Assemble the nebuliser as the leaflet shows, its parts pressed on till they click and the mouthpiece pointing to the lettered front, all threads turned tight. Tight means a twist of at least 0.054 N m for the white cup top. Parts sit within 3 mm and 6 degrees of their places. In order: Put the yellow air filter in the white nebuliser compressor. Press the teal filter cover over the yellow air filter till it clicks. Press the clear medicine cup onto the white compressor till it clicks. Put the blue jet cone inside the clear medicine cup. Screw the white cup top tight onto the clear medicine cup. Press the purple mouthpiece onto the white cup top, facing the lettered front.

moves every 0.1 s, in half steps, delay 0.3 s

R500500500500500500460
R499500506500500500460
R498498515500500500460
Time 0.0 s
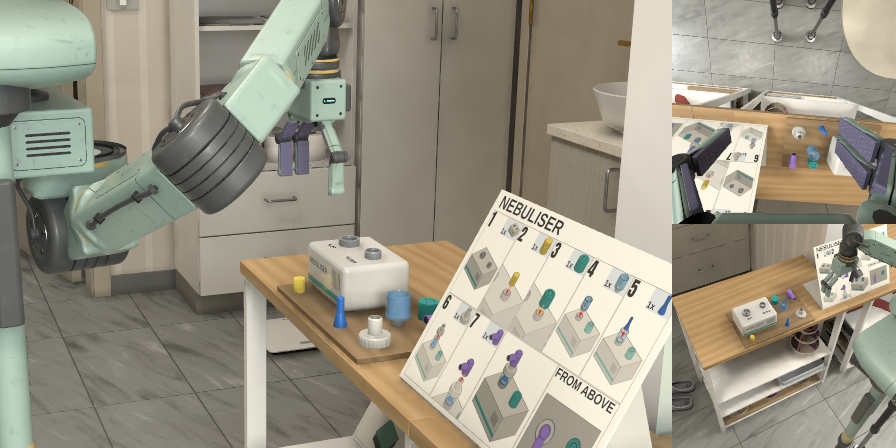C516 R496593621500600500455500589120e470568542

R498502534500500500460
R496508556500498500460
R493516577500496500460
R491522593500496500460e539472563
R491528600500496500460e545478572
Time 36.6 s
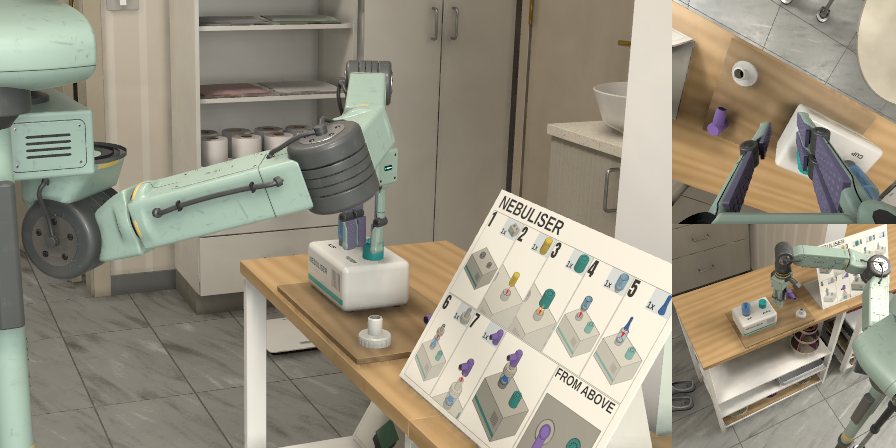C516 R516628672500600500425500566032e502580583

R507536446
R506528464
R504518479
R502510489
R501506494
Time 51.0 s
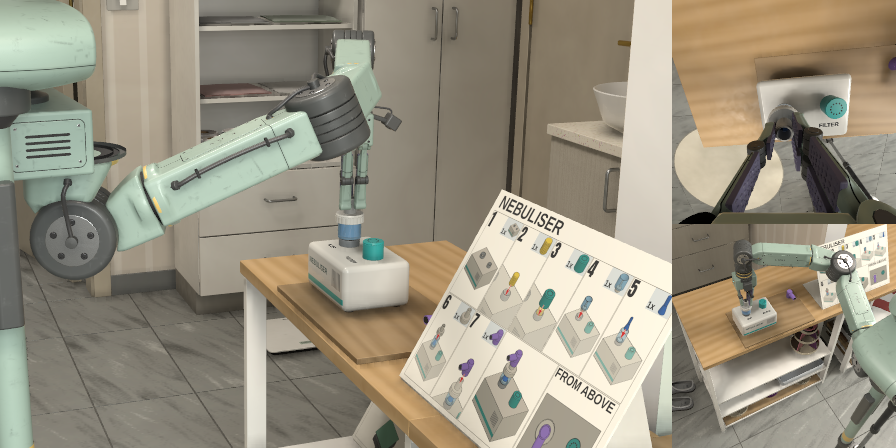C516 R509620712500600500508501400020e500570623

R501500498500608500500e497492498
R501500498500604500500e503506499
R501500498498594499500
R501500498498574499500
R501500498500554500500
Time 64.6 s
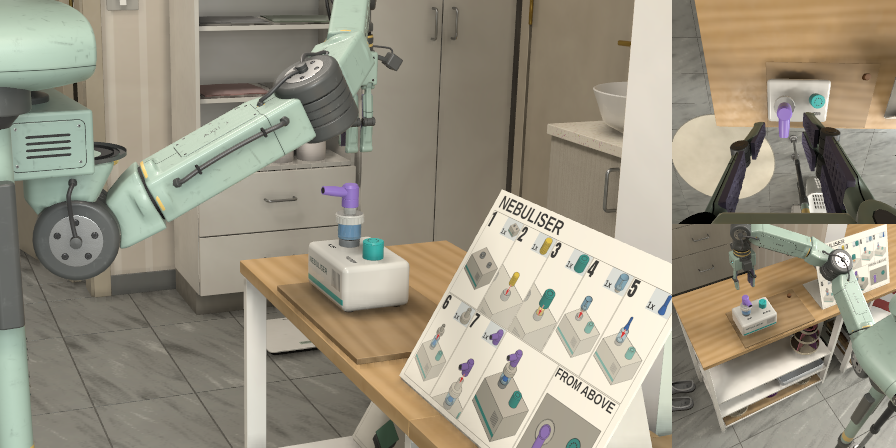C516 R510595712500600500539500408047e496565629

done
